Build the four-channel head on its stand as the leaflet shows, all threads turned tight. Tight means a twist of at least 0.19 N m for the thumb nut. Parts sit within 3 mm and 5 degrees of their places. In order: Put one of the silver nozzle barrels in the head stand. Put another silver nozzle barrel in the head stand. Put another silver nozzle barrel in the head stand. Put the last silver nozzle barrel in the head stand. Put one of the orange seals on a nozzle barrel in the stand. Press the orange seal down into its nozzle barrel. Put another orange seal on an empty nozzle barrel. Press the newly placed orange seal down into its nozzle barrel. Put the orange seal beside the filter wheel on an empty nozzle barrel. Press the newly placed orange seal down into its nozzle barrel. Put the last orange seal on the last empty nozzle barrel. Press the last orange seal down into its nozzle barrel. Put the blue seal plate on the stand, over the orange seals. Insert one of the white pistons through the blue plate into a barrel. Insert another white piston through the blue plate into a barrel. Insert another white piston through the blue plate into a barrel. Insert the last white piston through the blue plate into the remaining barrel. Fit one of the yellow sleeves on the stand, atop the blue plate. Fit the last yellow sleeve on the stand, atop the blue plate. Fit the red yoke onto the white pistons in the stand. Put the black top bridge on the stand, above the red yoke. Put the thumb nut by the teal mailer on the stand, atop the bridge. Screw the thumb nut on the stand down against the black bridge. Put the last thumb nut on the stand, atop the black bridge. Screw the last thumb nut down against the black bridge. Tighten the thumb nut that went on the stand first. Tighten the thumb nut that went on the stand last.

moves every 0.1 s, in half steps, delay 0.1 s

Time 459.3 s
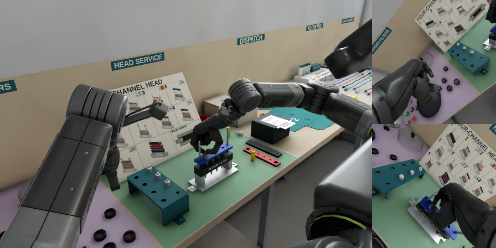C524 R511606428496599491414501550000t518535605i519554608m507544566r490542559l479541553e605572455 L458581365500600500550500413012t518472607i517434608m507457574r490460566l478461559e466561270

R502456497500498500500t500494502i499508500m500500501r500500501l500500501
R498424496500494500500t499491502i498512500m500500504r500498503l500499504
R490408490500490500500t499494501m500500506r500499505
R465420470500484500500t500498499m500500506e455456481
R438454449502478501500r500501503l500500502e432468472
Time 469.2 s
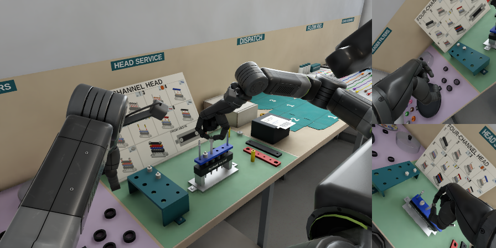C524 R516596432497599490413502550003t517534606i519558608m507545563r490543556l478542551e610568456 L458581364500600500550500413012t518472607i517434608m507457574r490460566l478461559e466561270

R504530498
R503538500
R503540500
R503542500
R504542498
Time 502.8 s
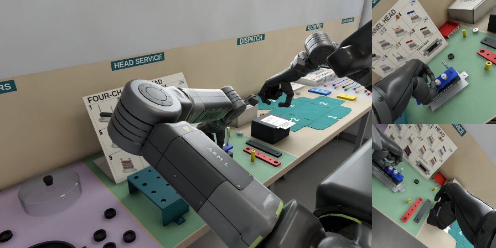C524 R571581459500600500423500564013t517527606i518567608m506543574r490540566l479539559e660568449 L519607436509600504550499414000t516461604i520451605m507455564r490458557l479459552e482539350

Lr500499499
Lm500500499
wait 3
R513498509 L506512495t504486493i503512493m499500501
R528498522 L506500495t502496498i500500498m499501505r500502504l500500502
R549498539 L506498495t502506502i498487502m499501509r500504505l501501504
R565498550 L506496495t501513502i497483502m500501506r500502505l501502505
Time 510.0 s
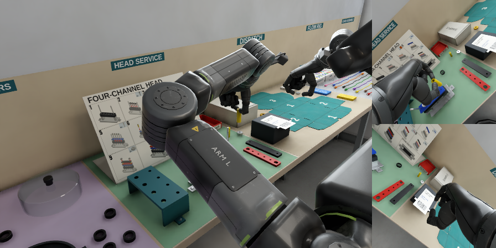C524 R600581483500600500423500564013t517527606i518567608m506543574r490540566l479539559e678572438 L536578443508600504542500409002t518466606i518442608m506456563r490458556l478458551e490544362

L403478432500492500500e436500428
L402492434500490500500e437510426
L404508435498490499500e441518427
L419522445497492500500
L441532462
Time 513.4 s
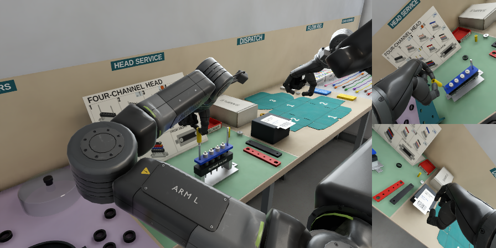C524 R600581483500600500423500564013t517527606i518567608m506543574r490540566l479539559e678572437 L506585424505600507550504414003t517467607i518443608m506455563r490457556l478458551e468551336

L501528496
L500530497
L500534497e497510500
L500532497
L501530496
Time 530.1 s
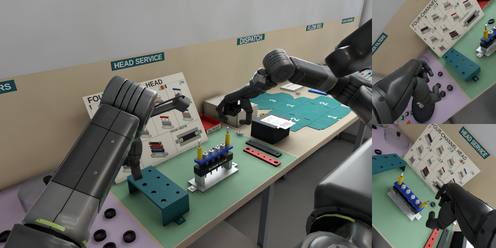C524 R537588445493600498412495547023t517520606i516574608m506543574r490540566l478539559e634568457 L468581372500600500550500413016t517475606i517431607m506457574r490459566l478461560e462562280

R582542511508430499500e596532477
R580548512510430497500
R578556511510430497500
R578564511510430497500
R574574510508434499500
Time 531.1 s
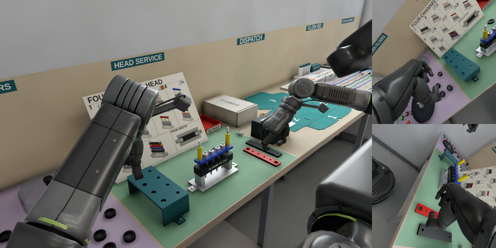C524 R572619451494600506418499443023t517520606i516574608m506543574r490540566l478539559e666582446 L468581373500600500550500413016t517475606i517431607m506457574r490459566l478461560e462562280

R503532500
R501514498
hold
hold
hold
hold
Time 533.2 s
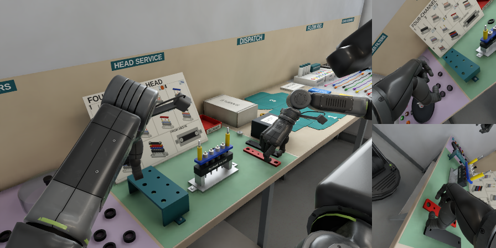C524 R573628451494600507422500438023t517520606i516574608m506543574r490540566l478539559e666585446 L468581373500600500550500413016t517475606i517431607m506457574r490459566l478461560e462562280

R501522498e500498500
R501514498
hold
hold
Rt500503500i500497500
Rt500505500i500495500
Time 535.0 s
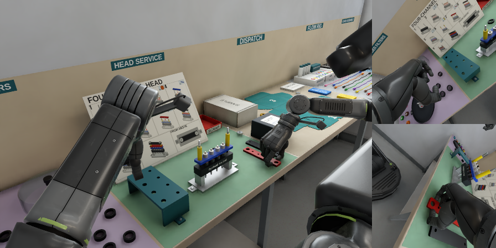C524 R573633451494600507422500438014t517526606i518567607m506544569r490540562l479540556e667585445 L468581373500600500550500413016t517475606i517431607m506457574r490459566l478461560e462562280

hold
Rm500500497r500501497l500501498
R496498495
R486498488
R477498481m500501498r500501498l500501498
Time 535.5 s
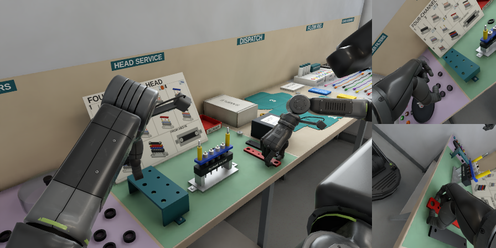C524 R573632451494600507422500438014t518526606i518567608m506544565r490541558l478541553e667585445 L468581373500600500550500413016t517475606i517431607m506457574r490459566l478461560e462562280

R474500477
R481500482
Rm500501499r500501499
hold
hold
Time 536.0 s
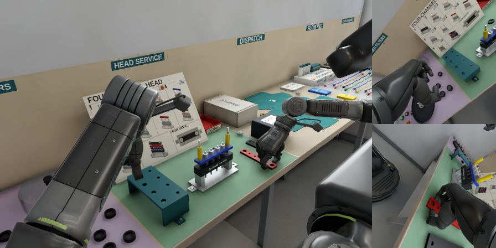C524 R568632447494600507422500438015t518526607i517567608m506545563r490542556l478542551e663586447 L468581373500600500550500413016t517475606i517431607m506457574r490459566l478461560e462562280

Rt499507497i501493497
Rt500502499i501497499
Rt500499500i500501500
Rt500498500
Rt500497500i500502500
Rt500497500i500503500
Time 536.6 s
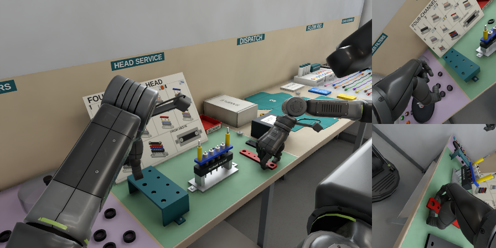C524 R568632447494600507422500438016t518525607i518567608m506545563r490543556l478542551e663586447 L468581373500600500550500413016t517475606i517431607m506457574r490459566l478461560e462562280

Rt499494501i499507500m500499502r500499501l500499501
Rt499497500i499507500m500498506r500499502
Ri498507501m500498507r500498506l501498505
Rm500499507r500499505l501499503
Rm500500506l501499506
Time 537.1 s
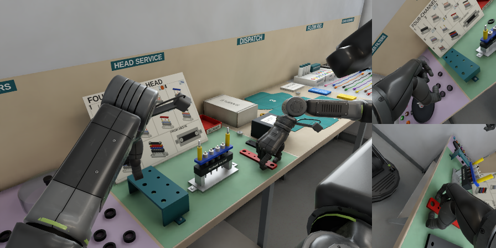C524 R568633447494600507422500438024t517520607i517574607m506543568r490541559l478540553e663586447 L468581373500600500550500413016t517475606i517431607m506457574r490459566l478461560e462562280

Rr500500502
R498496499r500500502l500499504
R498482499i499501501r500500502l500500502
R499464502m500500501r500500502
R487448515i500498500r500500502
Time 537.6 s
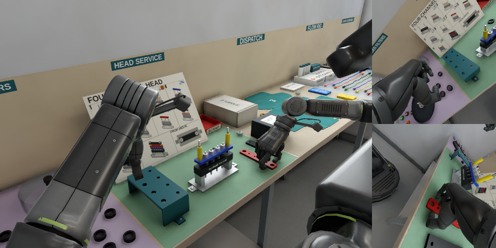C524 R568632447494600507422500438025t517520606i516576608m506543574r490541564l478539559e663586447 L468581373500600500550500413016t517475606i517431607m506457574r490459566l478461560e462562280

R472444534
R460464550i500498499
R458492553
R472518537
R487526515
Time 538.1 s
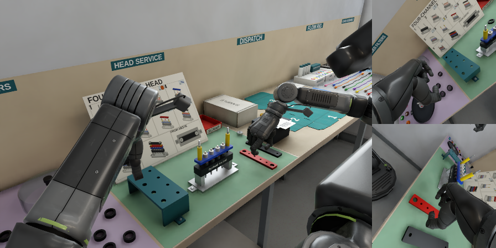C524 R561623456494600506422500438024t517520606i516574608m506543574r490541566l478539560e654586451 L468581373500600500550500413016t517475606i517431607m506457574r490459566l478461560e462562280

R499520502
hold
hold
hold
hold
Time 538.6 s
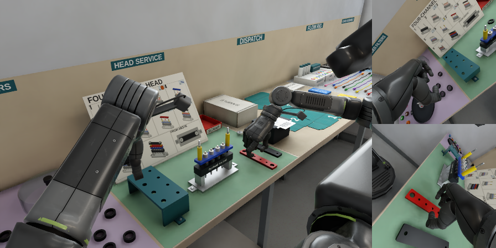C524 R559627458494600507422500438024t517520606i516574608m506543574r490541566l478539560e652587452 L468581373500600500550500413016t517475606i517431607m506457574r490459566l478461560e462562280

hold
hold
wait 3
R504510498e503496500
R506522499500502500500
R506526499
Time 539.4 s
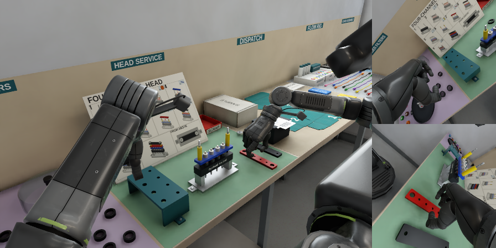C524 R559627458494600507422500438024t517520606i516574608m506543574r490541566l478539560e653587452 L468581373500600500550500413016t517475606i517431607m506457574r490459566l478461560e462562280

R504526498
R501516498
hold
hold
Rt499501500i500498501
Rt500504500i501495501
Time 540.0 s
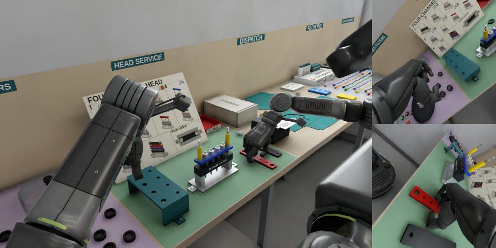C524 R560632458494600507421500439023t517520606i516574607m506543574r490541566l478539560e654588451 L468581373500600500550500413016t517475606i517431607m506457574r490459566l478461560e462562280

hold
Rt501504500i501495500
Rt500503500i500495500
Ri500495500
Rt500498500i500497500
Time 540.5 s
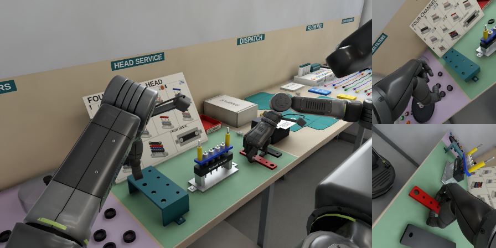C524 R560632458494600507421500439015t517525607i517567608m506543574r490541566l478539560e654588451 L468581373500600500550500413016t517475606i517431607m506457574r490459566l478461560e462562280

Rt500501499i500497499m500500499
R503500500t500505498i501494497m500500497r500500497l500500497
Rt501509497i502492496l501500497
Rm500500497r500500497
Rt501509497i502490496m500500497r500500497l501501498
Rm500500497l501500498
Rm500500497r500500497l500500498
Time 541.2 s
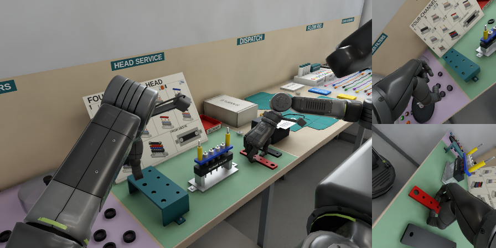C524 R560632458494600507421500439014t517526606i518566607m506543570r490540562l479540556e654588451 L468581373500600500550500413016t517475606i517431607m506457574r490459566l478461560e462562280

Ri501490496m500500497r500500497l500500498
hold
R501488498m500500497r500501497l500501498
R501470498
R498442499500508500500
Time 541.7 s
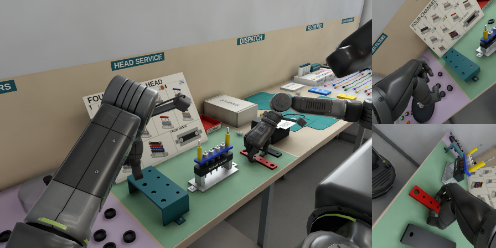C524 R560632458495600507421500439014t517526607i517566608m506543566r491541558l479540553e654588451 L468581373500600500550500413016t517475606i517431607m506457574r490459566l478461560e462562280

R495412497500520500500m500501498r499501499l500501498
R490394490500532500500
R479386485500540500500e494456505
R466390479500546500500
R453394472500554500500
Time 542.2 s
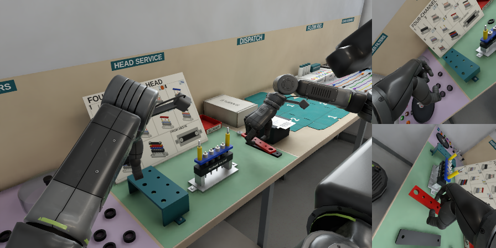C524 R558612457496600508411500455015t518526607i517566608m506544563r490542556l478542551e653581452 L468581373500600500550500413016t517475606i517431607m506457574r490459566l478461560e462562280

R445406464500562500500
R435414460500568500500
R429426455499572502500
R426440456499572502500e404436508
R424456454499574502500
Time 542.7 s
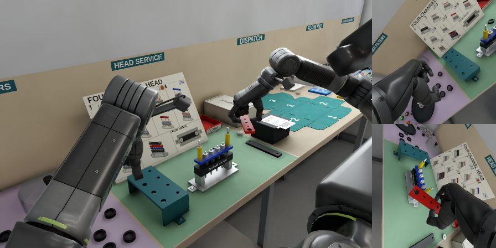C524 R544589448501600509400500506015t518526607i517566608m506544563r490542556l478542551e639569456 L468581373500600500550500413016t517475606i517431607m506457574r490459566l478461560e462562280

R424466455500574500500
R424482455500572500500
R428498457500570500500
R442514464502558501500
R464526475500540503500
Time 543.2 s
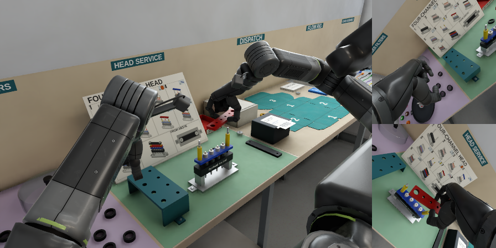C524 R525583438506600506422501562015t518526607i517566608m506544563r490542556l478542551e610555453 L468581373500600500550500413016t517475606i517431607m506457574r490459566l478461560e462562280

R485526490499522502500e470498491
R498522499
R503512500500502500500
R503508500
R501506498
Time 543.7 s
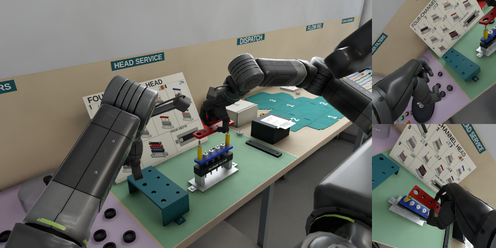C524 R519589434507600505436500577015t518526607i517566608m506544563r490542556l478542551e601554451 L468581373500600500550500413016t517475606i517431607m506457574r490459566l478461560e462562281

hold
R503500500
hold
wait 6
R506498499
hold
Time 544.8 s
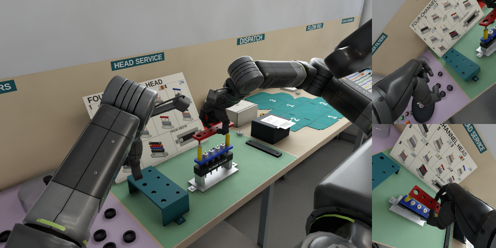C524 R519590434507600505435500576015t518526607i517566608m506544563r490542556l478542551e601555451 L468581373500600500550500413016t517475606i517431607m506457574r490459566l478461560e462562280

hold
hold
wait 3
R503502502499498502500
R503506502497496500500
R503508502497496500500
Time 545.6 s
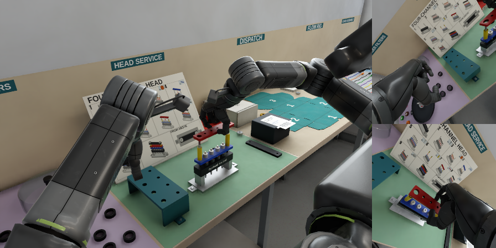C524 R520590435506600505435500576015t518526607i517566608m506544563r490542556l478542551e601555451 L468581372500600500550500413016t517475606i517431607m506457574r490459566l478461560e462562280

R502510501
R503516500
R503520500
R503520500
R503516500
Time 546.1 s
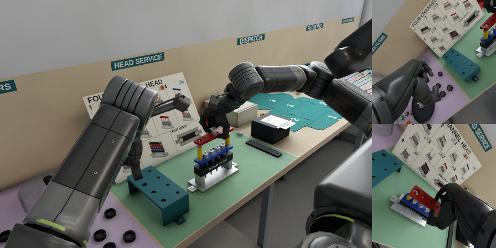C524 R520595435506600504434501575015t518526607i517566608m506544563r490542556l478542551e602558452 L468581373500600500550500413016t517475606i517431607m506457574r490459566l478461560e462562280

R503510500
R503504500
R503502500
R503504500
R503506500
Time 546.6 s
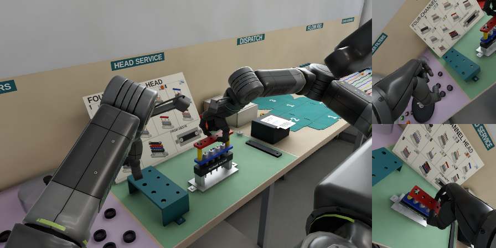C524 R519597434506600504434501575015t518526607i517566608m506544563r490542556l478542551e602559452 L468581373500600500550500413016t517475606i517431607m506457574r490459566l478461560e462562280

R504506501t499509496m500501499r500501499
hold
hold
hold
hold
hold
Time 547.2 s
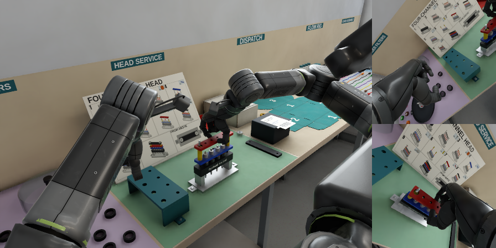C524 R520598435506600504434501575015t517526607i517567608m506545562r490543556l478542551e602560453 L468581372500600500550500413016t517475606i517431607m506457574r490459566l478461560e462562280

hold
hold
hold
R500504500500502500500
R500512500
R501520498500502500500
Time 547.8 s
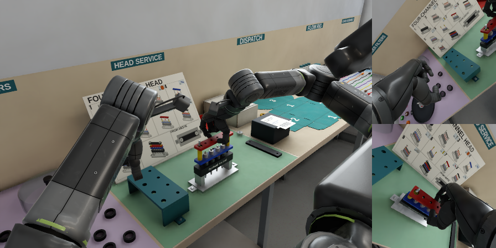C524 R519599435506600504434501575015t517526607i517567608m506545562r490543556l478542551e602560453 L468581373500600500550500413016t517475606i517431607m506457574r490459566l478461560e462562280

R503524500
R503524500
R503522500
R503514500
hold
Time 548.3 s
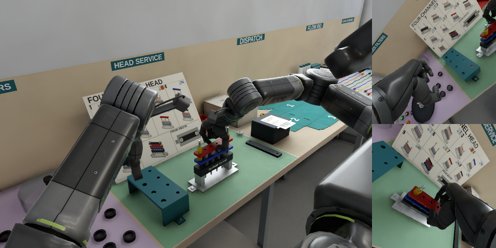C524 R519604434506600504435501576015t517526606i517567608m506545562r490543556l478542551e602563453 L468581373500600500550500413016t517475606i517431607m506457574r490459566l478461560e462562280

hold
hold
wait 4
R504500501498502503500
R504494501495502507500
R504494501495502507500
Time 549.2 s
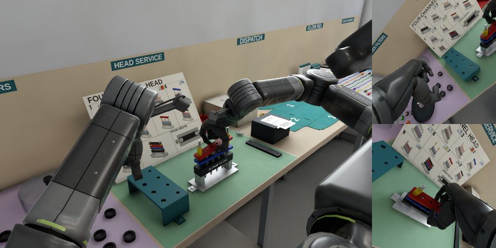C524 R519604434506600504435501576015t517526606i517567608m506545562r490543556l478542551e602564453 L468581372500600500550500413016t517475606i517431607m506457574r490459566l478461560e462562281

R506498499
R504502498
R504508498
hold
hold
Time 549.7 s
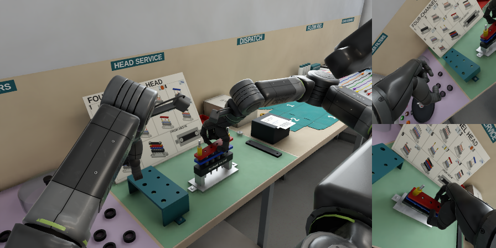C524 R519605434503600502436500577015t517526606i517567608m506545562r490543556l478542551e603565454 L468581372500600500550500413016t517475606i517431607m506457574r490459566l478461560e462562280

hold
R503498500500502500500
hold
hold
hold
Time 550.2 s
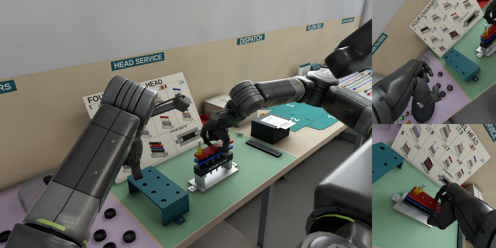C524 R519606434503600502437500577015t516526606i517567608m506545562r490543556l478542551e603565454 L468581373500600500550500413016t517475606i517431607m506457574r490459566l478461560e462562280

Rt500504499i501494498
Rt501500500i500499500
Rt500499500i500501500
Rt500498500i500502500
Rt499497500i500502500
Rt499497500i499503500
